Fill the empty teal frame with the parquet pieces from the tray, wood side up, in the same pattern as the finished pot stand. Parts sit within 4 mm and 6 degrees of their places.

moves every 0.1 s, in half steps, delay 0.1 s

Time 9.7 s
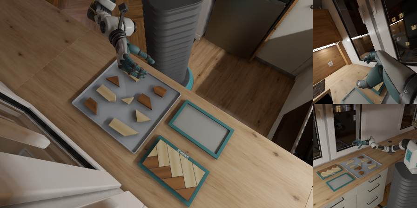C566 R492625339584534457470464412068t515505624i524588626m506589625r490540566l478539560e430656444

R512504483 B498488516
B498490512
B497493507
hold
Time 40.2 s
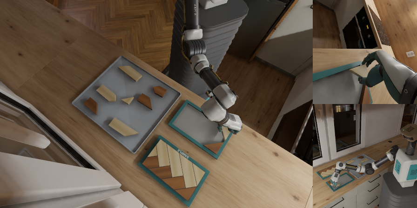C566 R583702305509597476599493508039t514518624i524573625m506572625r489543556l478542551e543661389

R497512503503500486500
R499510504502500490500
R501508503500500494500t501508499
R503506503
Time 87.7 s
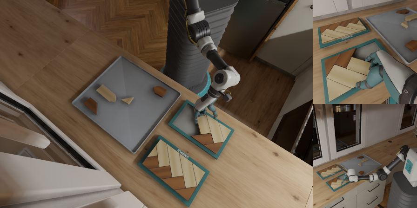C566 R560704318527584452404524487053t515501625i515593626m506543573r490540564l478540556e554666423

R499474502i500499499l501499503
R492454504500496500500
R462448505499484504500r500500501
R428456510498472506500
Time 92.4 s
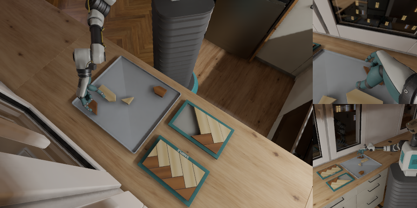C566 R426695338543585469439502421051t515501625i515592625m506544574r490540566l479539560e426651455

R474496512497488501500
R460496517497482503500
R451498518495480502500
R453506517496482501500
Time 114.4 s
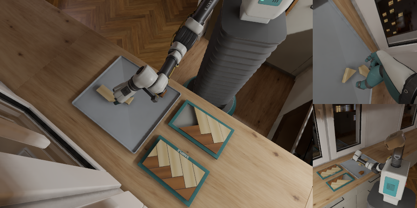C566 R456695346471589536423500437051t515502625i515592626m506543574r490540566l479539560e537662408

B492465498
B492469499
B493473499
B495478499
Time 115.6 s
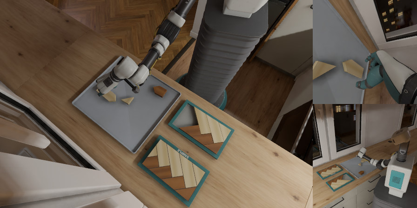C566 R437695356471589536422500437051t515502625i515592626m506543574r490540566l479539560e516662419

hold
hold
hold
hold
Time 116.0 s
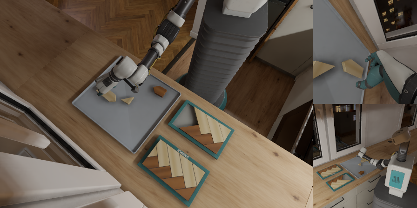C566 R436695356471589536422500437051t515502625i515592626m506543574r490540566l479539560e516662419

hold
R499496504501494503500
R494496504504488506500
R490498505505482508500
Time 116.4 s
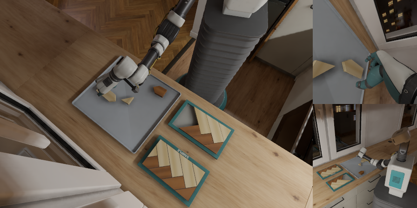C566 R436695357469588536425500434051t515502625i515592626m506543574r490540566l479539560e515662420

R488500504505480508500
R490506505505482508500
R492512504505484508500
R497518503502490505500
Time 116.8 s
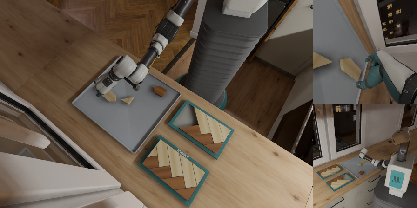C566 R433697357460584535433499425051t515502625i515592626m506543574r490540566l479539560e515663423

R499516502501494503500
R501510503
hold
R504500501
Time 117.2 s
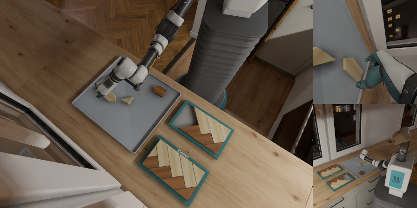C566 R432699357458584535435499424051t515502625i515592626m506543574r490540566l479539560e515664423

hold
hold
hold
R504514501t500504500i500496500
R504530501
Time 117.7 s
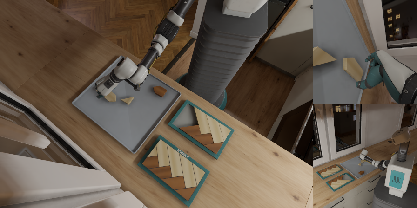C566 R432700357458584534435499424051t515502625i515592626m506543574r490540566l479539560e515664423

R506536502
R504526501497498501500t500503500i500496500
R504516501t500503500
R501506503t500503500i500496500
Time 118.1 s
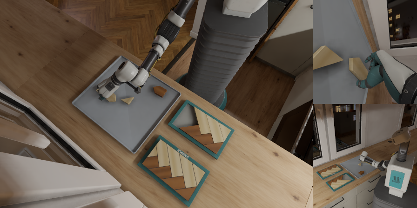C566 R433707357457584534436498423044t515506625i515586626m506543574r490540566l479539560e517665424

R502500501t500503500i500496500
Rt500503500i500496500
Rt500503500i500496500
Rt500503500i500496500
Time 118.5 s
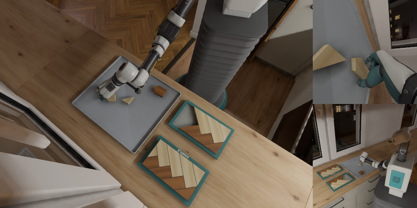C566 R433708357457584533436498423039t515509625i515582626m506543574r490540566l479539560e517665423

Rt500503500i500495500
Rt500503500i500495500
Rt500504500i500494500
Rt500504500i500494500
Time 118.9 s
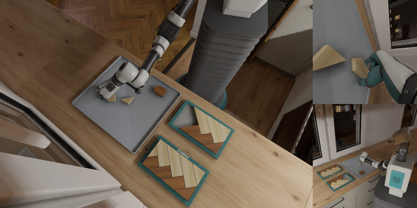C566 R433708357457584533436498423032t515513625i515577626m506543574r490540566l479539560e517665423

Rt500501500i500498500
Rt501505500i501494499m500500499r500500499l500500499
Rt501509499i501491498m500500497r500500497l500500497
R503484503
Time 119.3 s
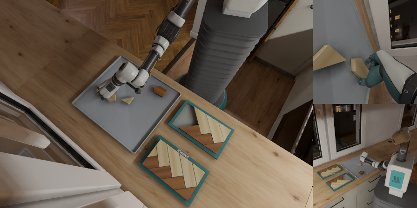C566 R433708357457584533436498423030t515513625i515574626m506543574r490540566l479539559e517665423

R506464502t501511499i501491499m500500497r500500497l501500497
R518446498500492500500m500500497r500500497l501501498
R539440493500478500500m500500497l501501498
R559452490500466500500i501490498m500500497r500500497l500500498
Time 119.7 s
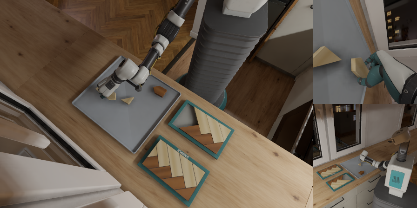C566 R434701357456584532439498421029t515514625i515574626m506544569r491540562l479540556e516666425

R570472489500460500500
R572488488500460500500t500509499m500500497r499500497l500500498
R571494487500458500500
R569496485500458500500m500500497r500501498l500501498
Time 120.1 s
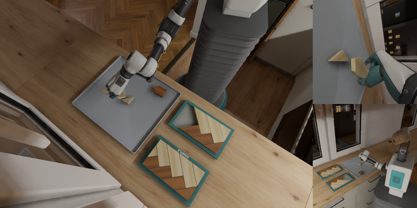C566 R447697353449584519462498408029t515514625i515573625m506544566r490540559l479540553e518671434

R569496487500458500500
R571498487500458500500
R571498487500458500500m500501499r499501499l500501499
R571496486500458500500
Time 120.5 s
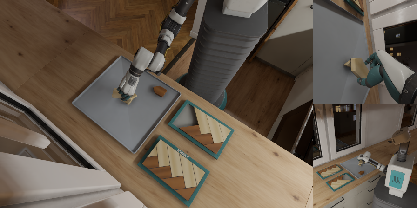C566 R460697350445584504490498401030t515514625i515573625m506544564r490541557l479541552e521675441

R571496486501458498500
R569496487501458498500m500501499r500501499
R569498487501458498500
R569496487498458499500
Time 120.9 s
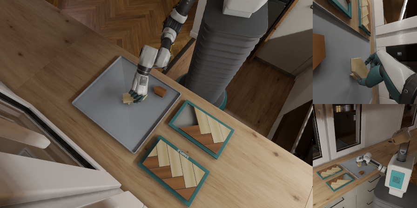C566 R476697346447584487522498403030t515514625i515573625m506545563r490542556l478542551e523677445

R567496486498458499500
R569496487500458500500
R569496485500458500500
R569498485501458498500
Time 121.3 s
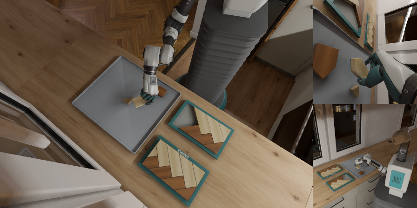C566 R489697342453584472549498413030t515514625i515573625m506545562r490542556l478542551e525678446

R567498486501458498500
R567496486500458500500
R566496483500458500500
R566496483500458500500
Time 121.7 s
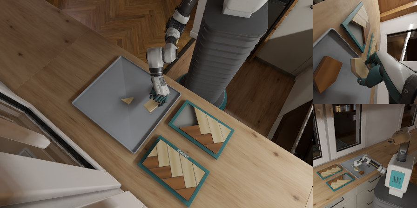C566 R502697339463584460572498430030t515514625i515573625m506545562r490542556l478542551e528679444

R568496484501456498500
R568496484501458498500
R565496485500458500500
R566496483500458500500
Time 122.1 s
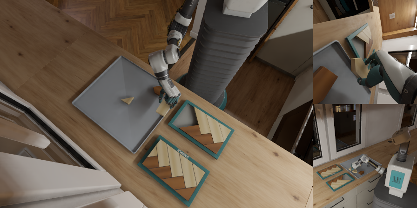C566 R516696335476584451589498454030t515514625i515573625m506545562r490542556l478542551e531679438

R566498483500458500500
R568496484501458498500
R568498484501458498500
R566496483500458500500
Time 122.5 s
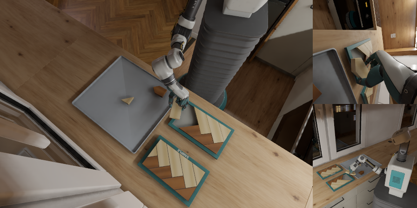C566 R529697331492584446598498481030t515514625i515573625m506545562r490542556l478542551e536678429

R563498485500460500500
R556498486500464500500
R546500489500470500500
R535502491500478500500
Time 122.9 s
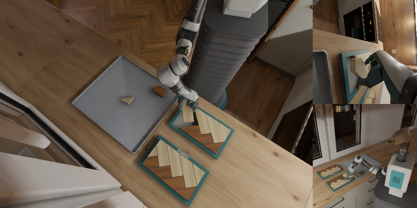C566 R539697329504584446600498504030t515514625i515573625m506545562r490542556l478542551e540676422

R525506494500486500500
R515506499500492500500
R508504501
R504500501500498500500
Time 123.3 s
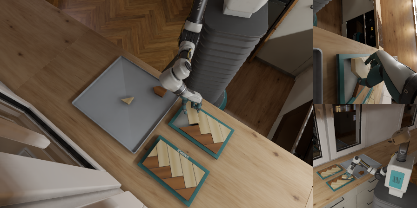C566 R544699327509584446599498513030t515514625i515573625m506545562r490542556l478542551e543675418

hold
R504498501
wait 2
R498502499500500494500
R497506497502500488500
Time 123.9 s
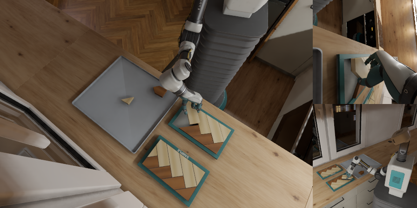C566 R544699327510584446599498514030t515514625i515573625m506545562r490542556l478542551e544675418

R494510498502500482500
R496512499503500480500
R496514501502500482500
R498510499502500484500
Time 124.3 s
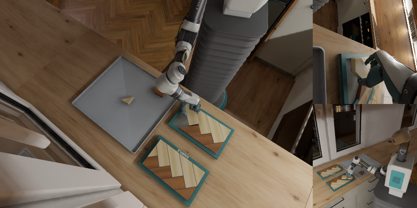C566 R543702327519583448598487514030t515514625i515573625m506545562r490542556l478542551e539673418

R500508500501500485500
R502506501500500487500
R501506503501500492500
R501504503
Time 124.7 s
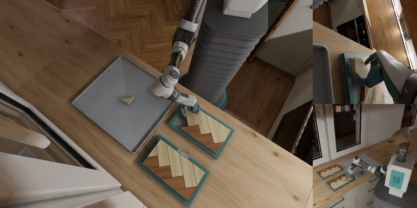C566 R543704326528581449596476514030t515514625i515573625m506545562r490542556l478542551e535672418

R502504501501500498500
R502502501
hold
hold
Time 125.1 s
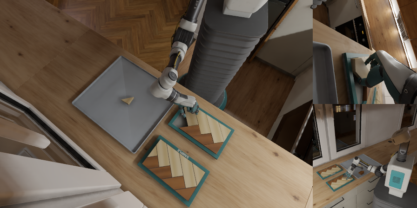C566 R543706326529581449596474514030t515514625i515573625m506545562r490542556l478542551e535672417

Rt500508499i500494499
R504496501t500503500i500498500
R506494502t500499500i500501500
R508494503t500497500i500503500
R509494503t500495500i500505500
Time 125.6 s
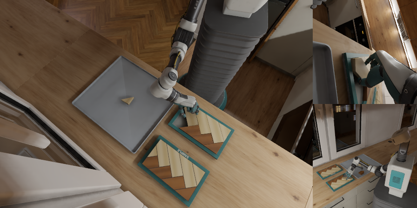C566 R543705326529581449596474514032t515513625i515574626m506545562r490542556l478542551e535672417

R512496502t500485500i500518500m500499505r500500503l501498502
R514496503t500490500i500516500m500498507r500499504l500499503
R514498503i500510499m500499508r500500505l501498506
R512498502m500500506r500500504
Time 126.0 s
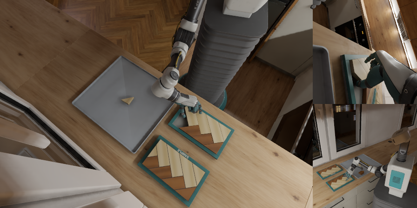C566 R545705327529581449596474514050t515502625i515590626m506544567r490542559l478540553e537672418

Rm500500505r500500504l500500503
R506496502t501502499r500500502l500500502
R504492501r500500502l500500502
R503474503t501502500
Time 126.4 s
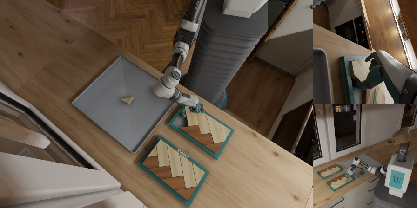C566 R546705327529581449596474513051t515501624i515592625m506543574r490542564l478540558e537673418

R499456504502504501500r500499501
R492448510508516503500t500500501r500499501
R486456514513526505500
R482472519518534504500r500499501
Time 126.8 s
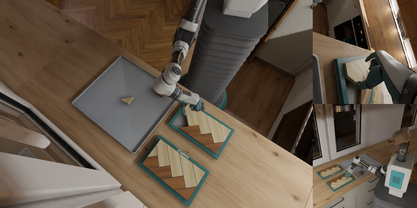C566 R545699327526582450596475509050t515502624i515592625m506543574r490541565l478539559e537673419

R480484520518536502500
R480492520519536501500
R481494518519536501500
R478496520519538501500
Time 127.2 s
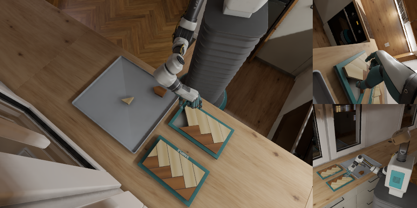C566 R540695332512589457595477480051t515501625i515592625m506543574r490540566l478539559e536677427

R478498520520538499500
R478496520520536497500
R478496520518536496500
R478496520519536494500
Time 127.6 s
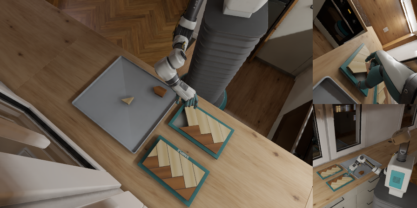C566 R535695336504594467586480454051t515501625i515592625m506543574r490540566l478539559e536679431

R478498520517536494500
R477496517518536492500
R476496519516536491500
R476496519517538489500
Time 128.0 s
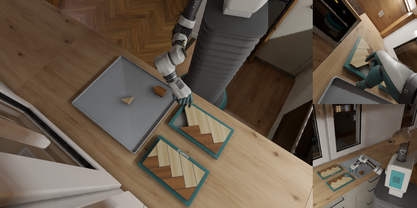C566 R531695340502597477573483434051t515501625i515592625m506543574r490540566l478539559e535679434

R476498519515538488500
R476496519515536488500
R475498521513536488500
R476496519514536486500
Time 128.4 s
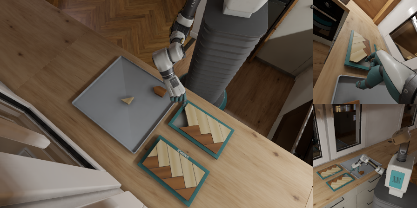C566 R525695344506599487552486416051t515501625i515592625m506543574r490540566l478539559e532680438

R473496520512536485500
R473498520510536484500
R475498521508536484500
R475498521509536482500
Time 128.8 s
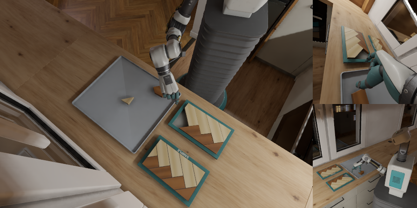C566 R520695348513599493528489405051t515501625i515592625m506543574r490540566l478539559e527679444

R475496521507536481500
R473498522507538481500
R475498523505538481500
R475498523503538480500
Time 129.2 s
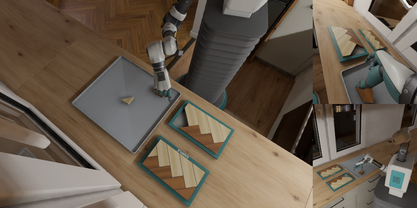C566 R515695352524597493502492400051t515501625i515592625m506543574r490540566l478539559e521677452

R475498523502536482500
R475498523501536481500
R475500523501536481500
R475502521499536480500
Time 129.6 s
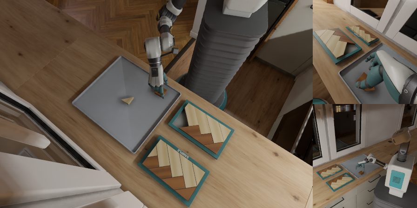C566 R510695356534593487476495403051t515501625i515592625m506543574r490540566l478539559e515673462

R478502520498534482500
R481506518497528486500
R486512516496524488500
R490516509496516492500
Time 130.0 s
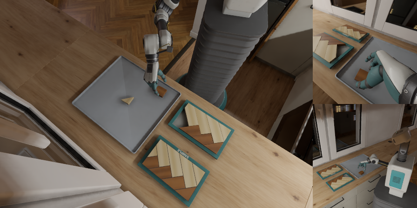C566 R505696361542588476453498412051t515501625i515592625m506543574r490540566l478539559e509668474

R494518504499510496500
R499514502
R502508501500502500500
R503502499
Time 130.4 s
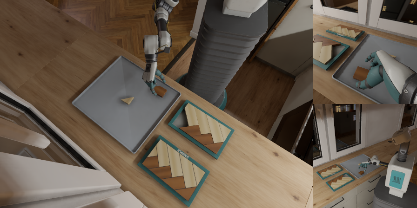C566 R504699362543586472447499415051t515501625i515592625m506543574r490540566l478539559e511668475

hold
hold
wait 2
R501498496
hold
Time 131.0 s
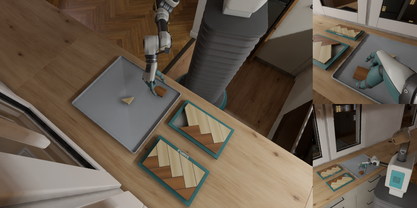C566 R504700361543586472447498415051t515501625i515592625m506543574r490540566l478539559e511669475

hold
R503498499
hold
R503498499
R503500499t500503500i500493501
R503516499
R502530501500502500500t500503500i500494500
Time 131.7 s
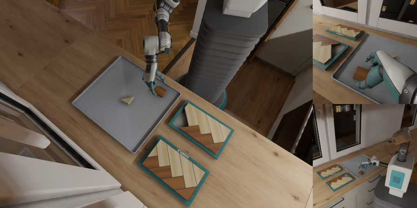C566 R504700361543586472447499415050t515502625i515590625m506543574r490540566l478539559e512669475

R502534501t500503500i500497500
R503526499t500503500i500497500
R503514499t500503500i500495500
R503506499t500503500
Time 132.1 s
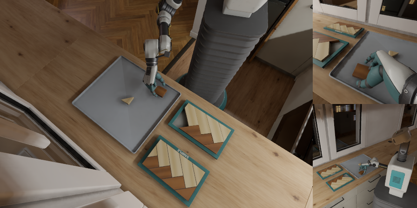C566 R504707361543586472446499416042t515506625i515583626m506543574r490540566l478539559e516672474

Rt500503500i500496500
Rt500503500i500495500
Rt500503500i500495500
Rt500504500i500494500
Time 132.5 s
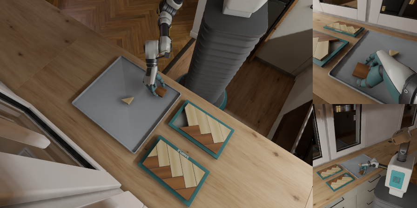C566 R504708361542586472446498416035t515510625i515577626m506543574r490540566l478539559e516673474

Rt500504500i500494500
Rt500504500i500494500
Rt500502499i500497499
Rt501507499i501493498m500500498r500500498l501500498
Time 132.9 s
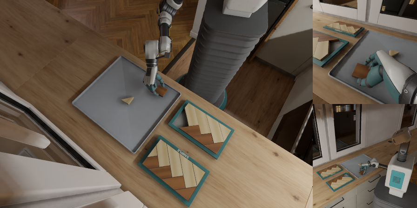C566 R504708361542586472446498416031t515512625i515573626m506543574r490540566l478539559e516673474

Rt501509499i501492498m500500497r500500497
Rt501510500i501491499m500500497l501500497
Rm500500497r500500497
R503488499m500500497r500500497l500500498
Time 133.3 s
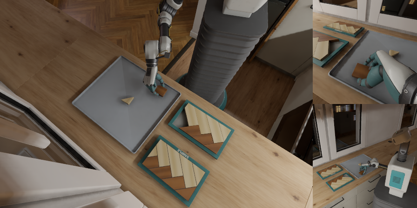C566 R504708361542586472446499416030t515512624i515572625m506544571r490540563l479539557e516673474

R503470499m500500497l500500498
R510452484499494502500m500500497r500500497l500500498
R523444460499482502500
R537452433502472501500m500500497r500501497l500501498
